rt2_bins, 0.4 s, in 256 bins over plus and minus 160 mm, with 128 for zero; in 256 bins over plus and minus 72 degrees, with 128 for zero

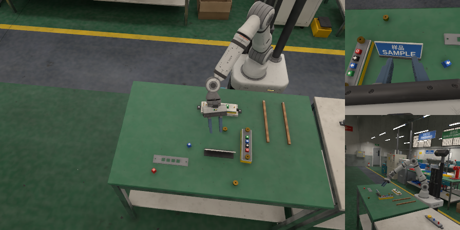R 613 -252 119, 68 18 -71, 19 -98 -7, 36. Base. Camera 1262 -397 1206, -55 -6 -83, -11 99 0

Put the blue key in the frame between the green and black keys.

0 144 60 125 122 121 153 171 128 128 128
